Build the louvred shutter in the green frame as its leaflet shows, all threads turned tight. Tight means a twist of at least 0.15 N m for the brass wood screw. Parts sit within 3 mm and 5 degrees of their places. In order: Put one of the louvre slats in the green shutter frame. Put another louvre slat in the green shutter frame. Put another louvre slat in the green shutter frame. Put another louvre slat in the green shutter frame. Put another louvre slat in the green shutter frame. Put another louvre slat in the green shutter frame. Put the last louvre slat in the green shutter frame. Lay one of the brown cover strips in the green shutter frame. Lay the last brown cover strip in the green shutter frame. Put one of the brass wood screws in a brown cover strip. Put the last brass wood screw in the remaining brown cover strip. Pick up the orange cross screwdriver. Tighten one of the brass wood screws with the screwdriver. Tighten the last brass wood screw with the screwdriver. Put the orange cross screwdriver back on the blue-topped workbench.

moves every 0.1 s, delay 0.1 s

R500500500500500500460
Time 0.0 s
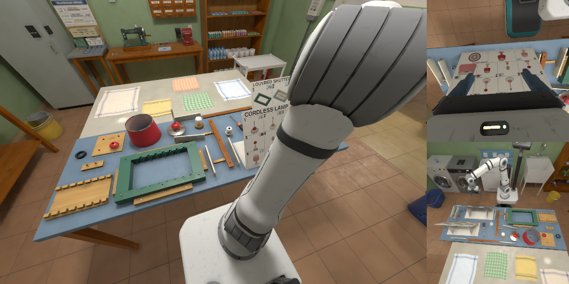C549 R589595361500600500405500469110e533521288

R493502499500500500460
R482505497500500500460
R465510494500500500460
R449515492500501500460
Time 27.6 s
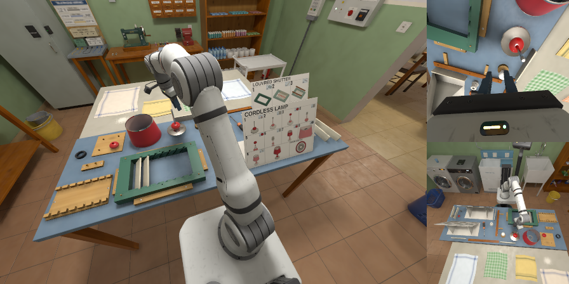C549 R450619415515599504444505582026e487546333

R486511560500521511500
R487511551499518509500
R490515540499514507500
R492522529499510505500
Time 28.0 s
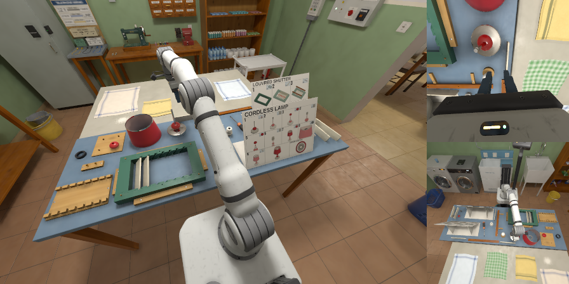C549 R446624437503600500467501594026e484570352

R494525518500506503500
R496523508
R498516502
R499509499
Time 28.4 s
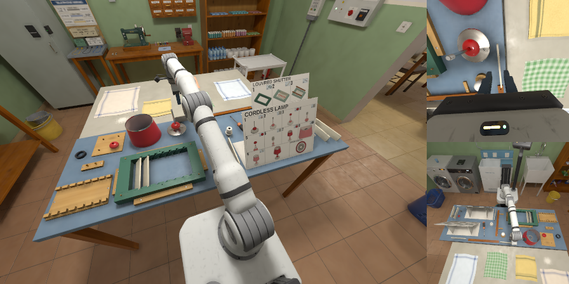C549 R445633442501600500472500596026e483580357

R499503500500500501500
hold
hold
hold
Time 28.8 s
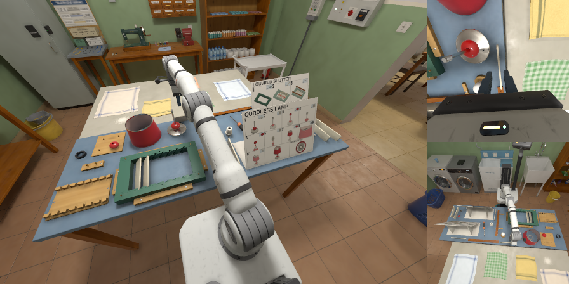C549 R445634442500600500472500596026e483580357

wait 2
R500510500
R500521501
R501533502500499499500
R501538503
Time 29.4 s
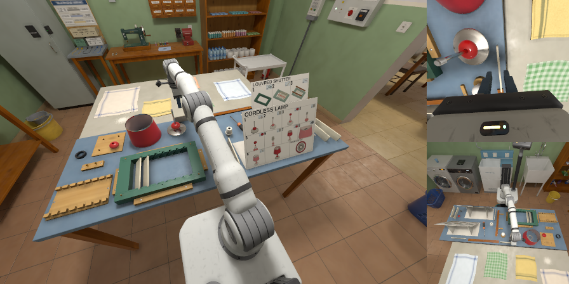C549 R445641442500600500472500596026e483580357

R500534501
R500524501
R500512500
hold
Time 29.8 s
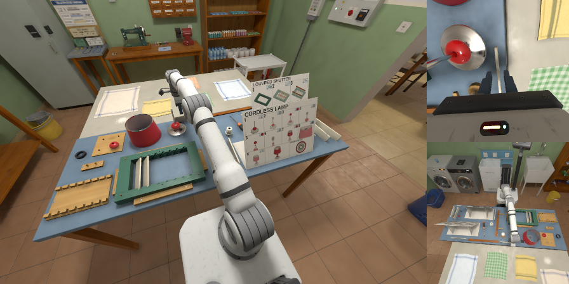C549 R445652443501600500471500596026e483583358

hold
hold
R500500500
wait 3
R503509501
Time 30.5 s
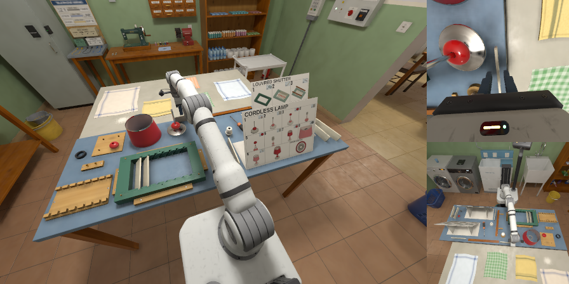C549 R445652443501600500471500596026e483583358

R506519502500500501500
R506525502
R503522500
R500513499
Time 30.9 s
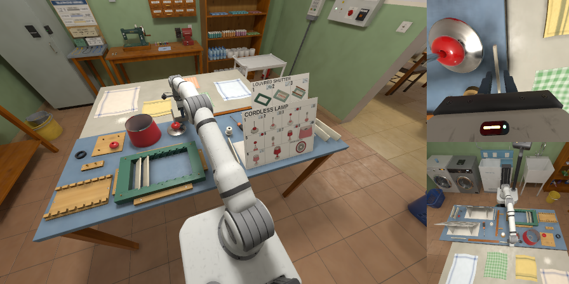C549 R447661443500600500471500596026e484584359

hold
hold
R500499500500500500474
hold
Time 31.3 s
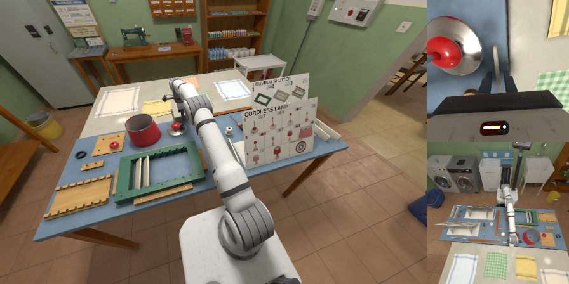C549 R446662443500600500471500596023e483585359

hold
hold
hold
hold
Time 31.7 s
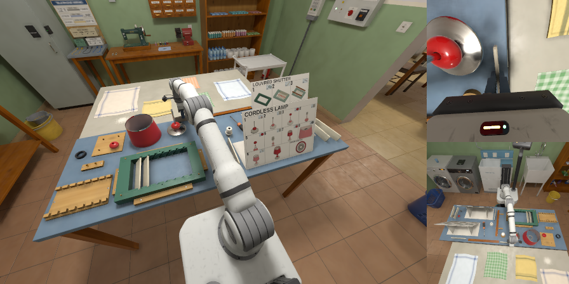C549 R446662443500600500471500596006e483585359

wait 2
R500488500
R500474500
R500455499
R501442498500501500500
R502432495500503501500
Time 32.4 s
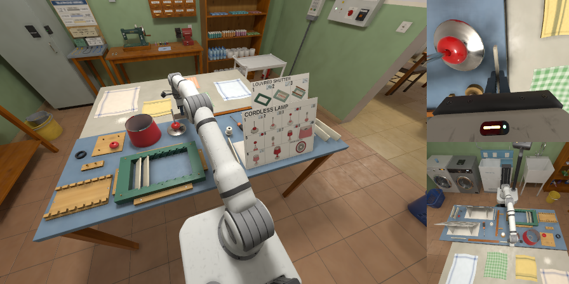C549 R446650443500600500471500596006e484580358

R503430489499507503500
R505434476497515507500
R508442464496523511500
R510459451493530514500
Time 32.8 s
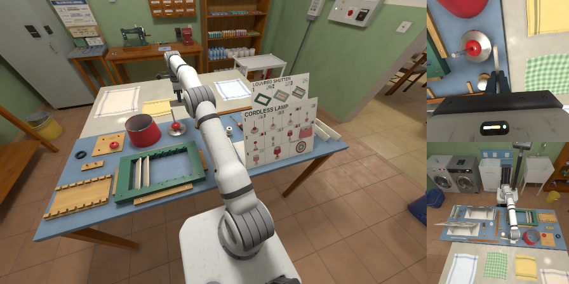C549 R448623437493600498486501599006e490563349

R510476444490534516500
R507493440487536516500
R504503438485536516500
R501513435483534515500
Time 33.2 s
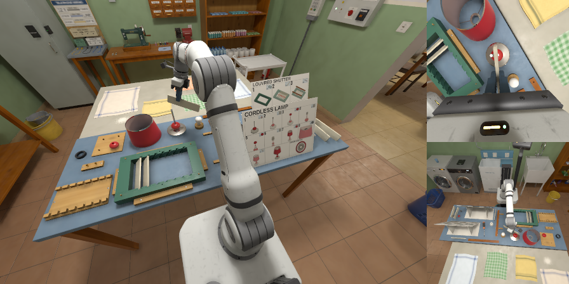C549 R451614414470595494531516594006e501539329

R498521434481532514500
R495527433480530513500
R493529433480528512500
R494529433480524511500
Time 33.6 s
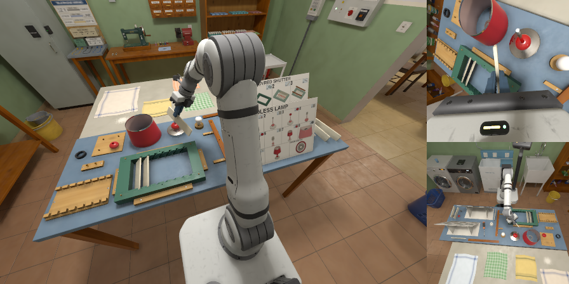C549 R450623388448585490562546564006e508529314

R494529435481521510500
R492529442483517508500
R489528450486513506500
R486526464490508504500
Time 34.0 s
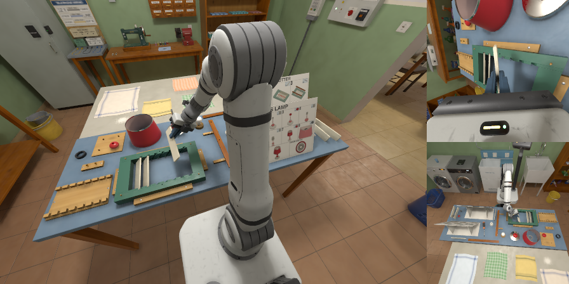C549 R446634363434574487568566531006e509526308

R483524476494505503500
R480523486497503502500
R479523491498501501500
R481520495
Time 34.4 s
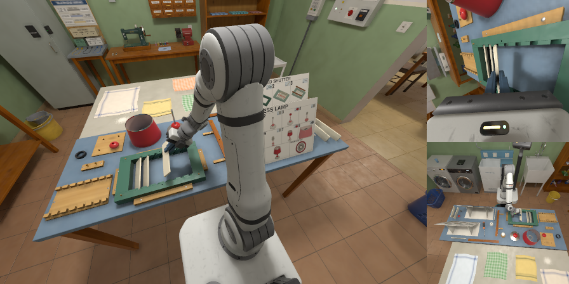C549 R439644354430570486567571520006e503529312

R485515497
R491508498
R496503499
hold
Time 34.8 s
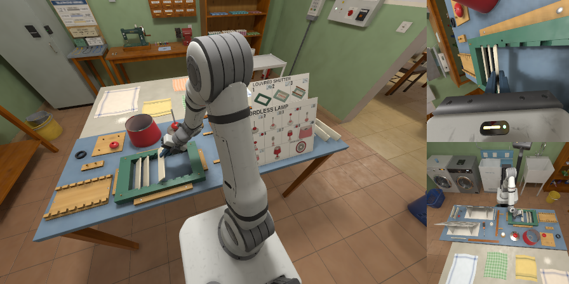C549 R434650352430570485567571520006e499531315

hold
hold
R496505499
R493510499501501499500
R491512498
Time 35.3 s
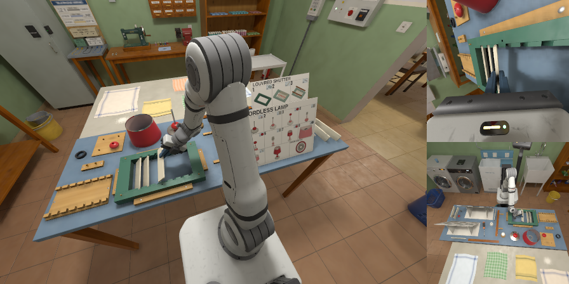C549 R433651352430570485567571520006e498532316

R492509497
R495505496
R497503497
R497503498499499500500
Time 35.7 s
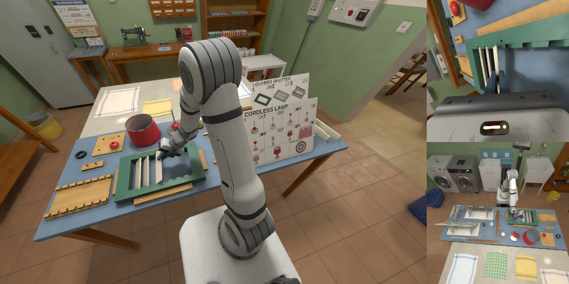C549 R430655351431571487568570520006e496533317

R495506499497497499500
R492509499497497499500
R490510498497497499500
R489511498
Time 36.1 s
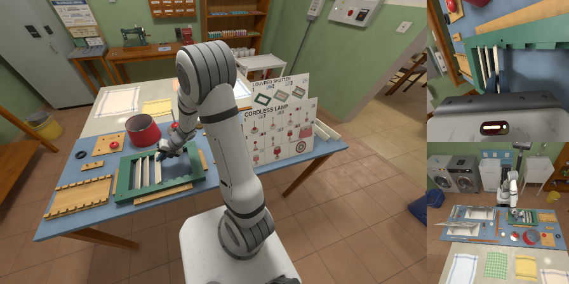C549 R428657351432571482568570520006e492536320

R489512497
R490510497
R492508498499499500500
R495505499
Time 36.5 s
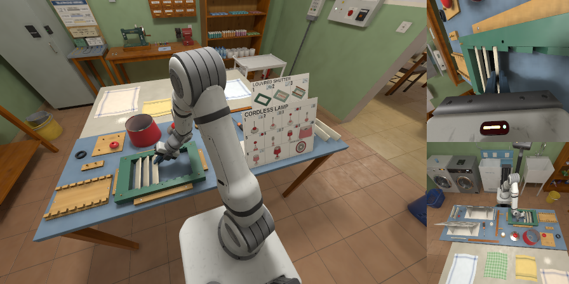C549 R423662350432571480568570520006e488539323

R497503499500500500500
R499501500
R499501500
hold
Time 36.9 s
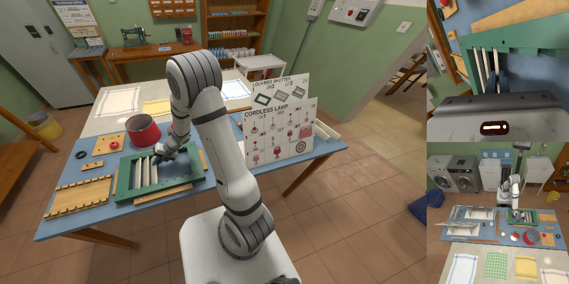C549 R422663349432571480568571520006e487539323

hold
R500500500
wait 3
R500500500500500500516
hold
hold
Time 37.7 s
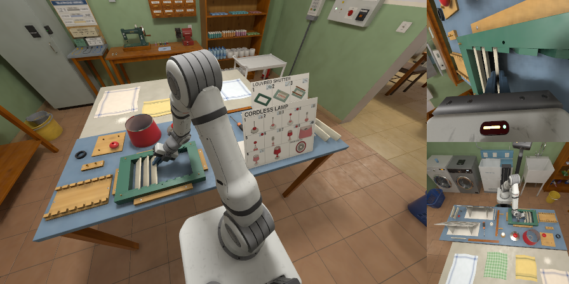C549 R422663349433571480568570520012e487539323

hold
hold
hold
R503497501
R510490503
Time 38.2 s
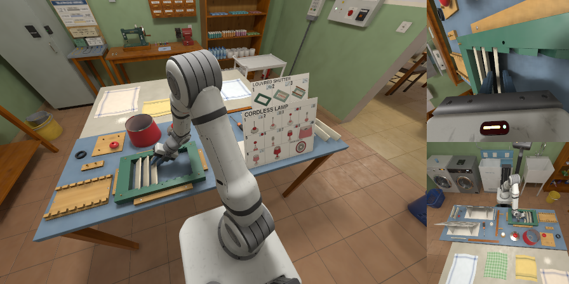C549 R422662349433571480568570520022e488539323

R520481506501499500500
R532471508504496499500
R541468510509491497504
R545473508518482495500
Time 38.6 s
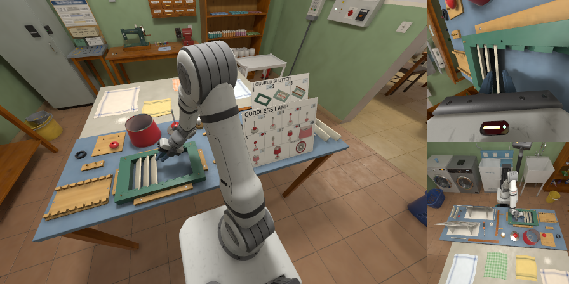C549 R434652352435573480568568528022e498532317

R545483506524474493500
R541491504526469492500
R537495503525467491500
R535497503524466491500
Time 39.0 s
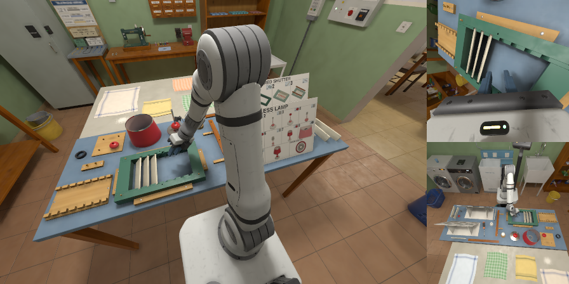C549 R451647354450585484553545572026e506527308

R535497502522465490500
R536496502520464490500
R536496503518463489500
R536496503516462488500
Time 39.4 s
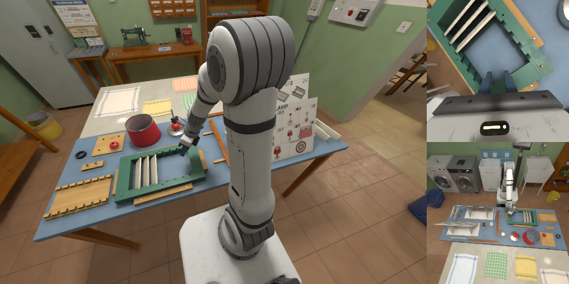C549 R465646355468594490513515598026e510524301

R536496503514462488500
R536495502512462487500
R536495502510461487500
R536495503508461486500
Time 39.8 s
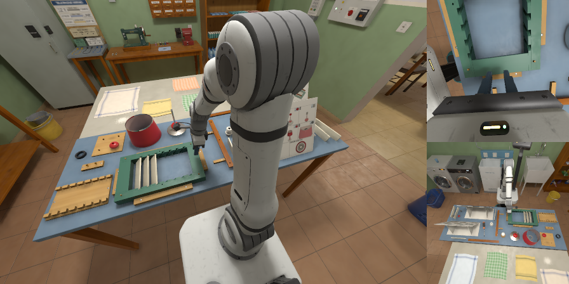C549 R479644356489599495462500593026e513522296

R536495503506461486500
R536494503504461485500
R536494502501461484500
R536494503499461483500
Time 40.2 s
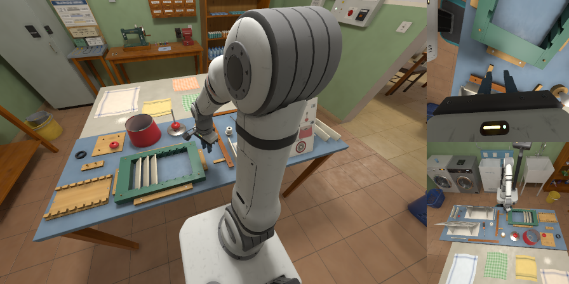C549 R494641357510600501420507560026e515521292

R536494503498461483500
R537495503496461483500
R537498503494463483500
R537505504493466483500
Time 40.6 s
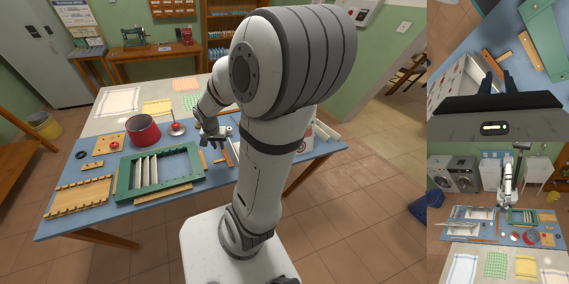C549 R509640358530595507405529511026e516521290

R536514504493472485500
R532523504494480489500
R525528504496488493500
R516526504
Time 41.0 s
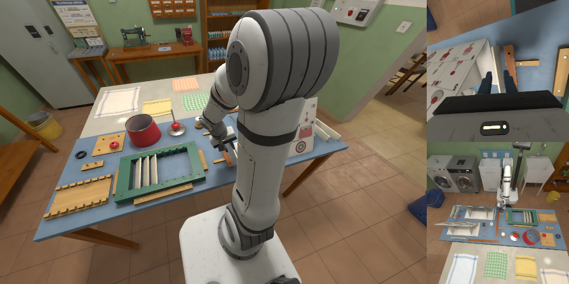C549 R521648360542590510412543480026e515522297

R510519502
R505510501
hold
R500501500
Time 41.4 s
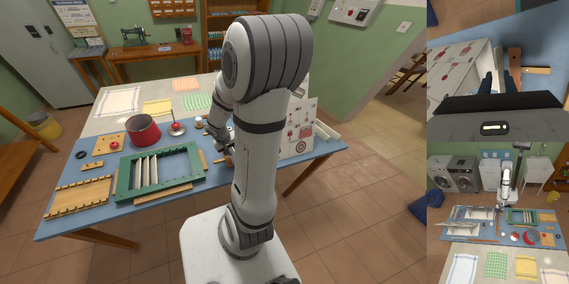C549 R524653360542590510412544479026e514524302

hold
hold
hold
R504509504
R508518508500499500500
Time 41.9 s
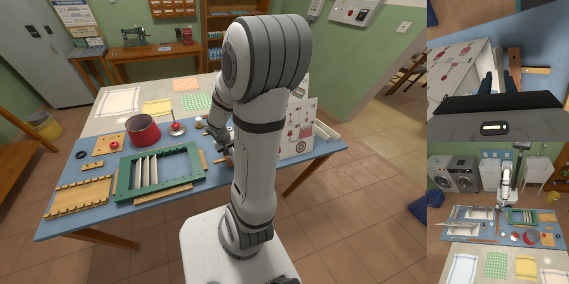C548 R525654361543590510412544479026e514524304

R510523508
R509520505
R505512501
hold
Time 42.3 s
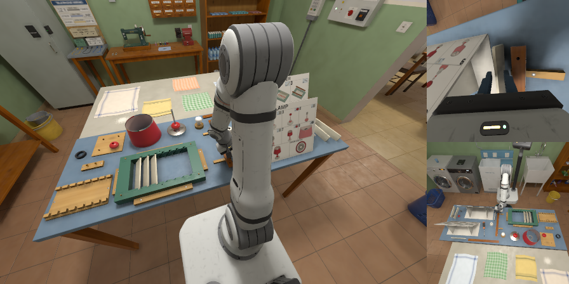C549 R528662363542590510413544479026e513527313

hold
R500499499500500500474
hold
hold
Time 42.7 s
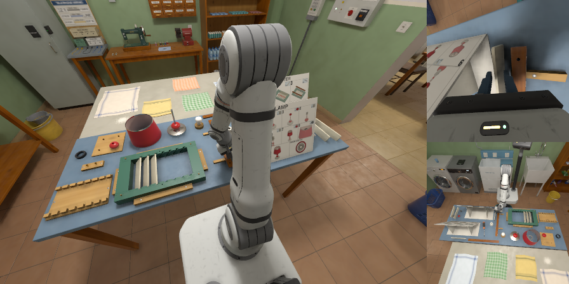C549 R528662363542590510413544479023e513527312

hold
hold
hold
hold
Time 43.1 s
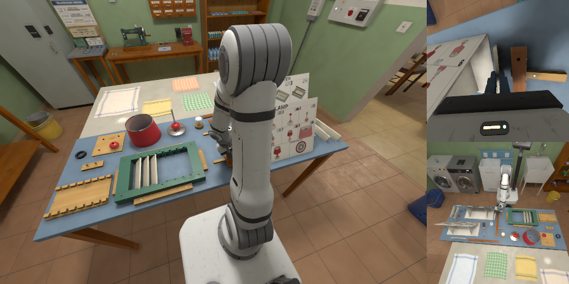C549 R528662363542590510413544479006e513527312

hold
R495489499
R488476497
R477459494499500502500
R467451491498500506500
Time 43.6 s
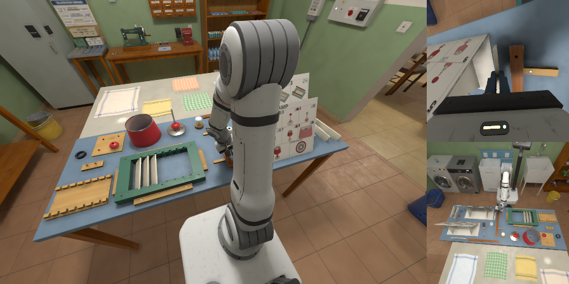C549 R524653362542590510412543478006e514524304

R450455487493500517500
R436468483489499528500
R428484482486498537500
R427494482485498541500
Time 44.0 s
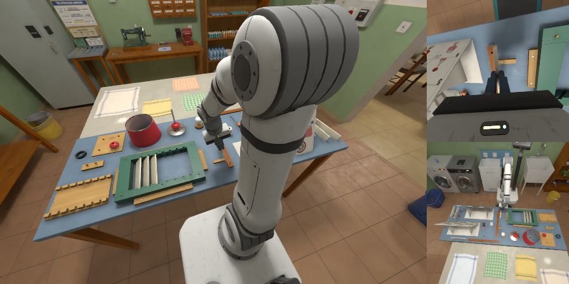C549 R500639356510599499404510474006e517520289

R428498482485498543500
R429498483485498543500
R432500484487498539500
R437503485489499534500
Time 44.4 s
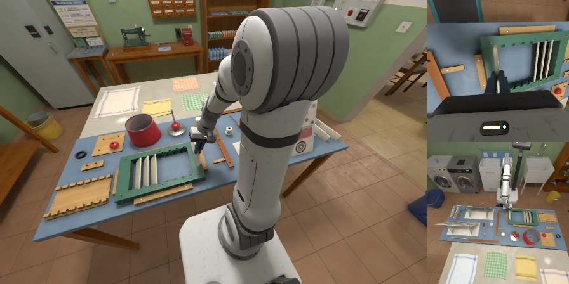C549 R472639349457588479416453475006e515522296

R449508487492500525500
R462513489495500517500
R470517490498500509500
R474521490499500505500
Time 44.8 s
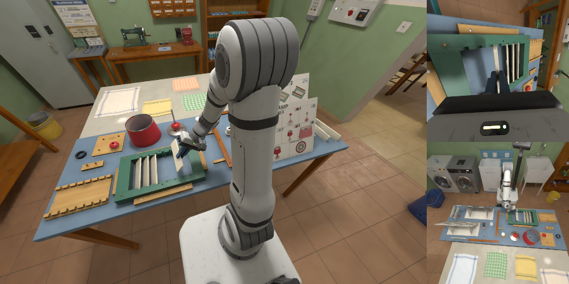C549 R454643344436572473431431479006e510526307

R479520491
R485517493
R491510496
R496505498
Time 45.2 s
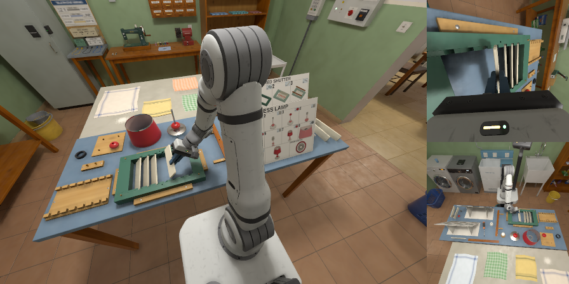C549 R448650341435571473432430479006e505528313

hold
hold
hold
R496504498500501500500
R491508497499501501500
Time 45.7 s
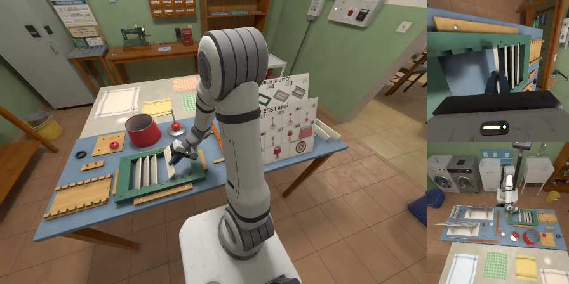C549 R447651341435571473432430479006e504529313

R490510497
R492509499
R494506500
R495504501
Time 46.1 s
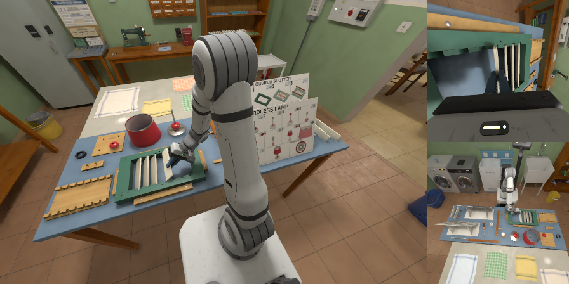C549 R443654340434570473433429480006e501531316

R495503500502502500500
R495505499503503501500
R493507497503503501500
R491510496502503501500
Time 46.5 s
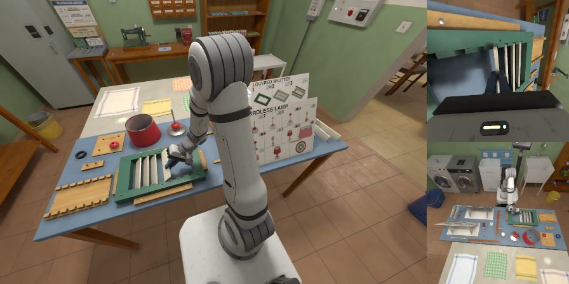C549 R441656340433570477433429480006e500531317

R489511495502502500500
R489512495
R490510496
R492508497500501501500
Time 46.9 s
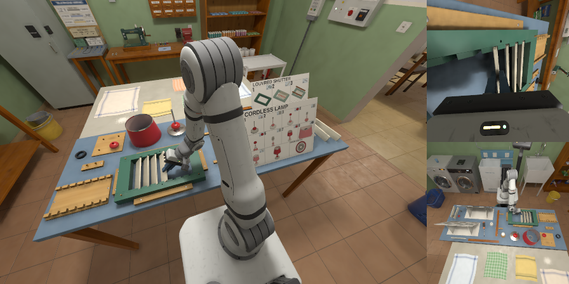C549 R437661338432571479432429480006e495534318

R495505498
R497503499
hold
hold
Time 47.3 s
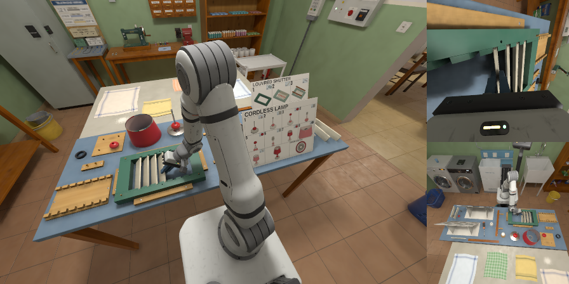C549 R435663337432570480432429480006e494535319

R499500500499499500516
hold
hold
R500500500500500500500
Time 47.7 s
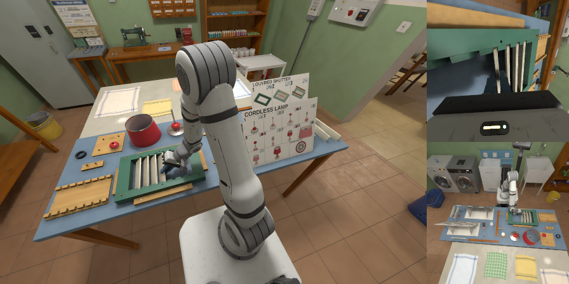C549 R435663337432570479433429480017e494535319

R500500500
hold
R501499500
R508492502
R517483504
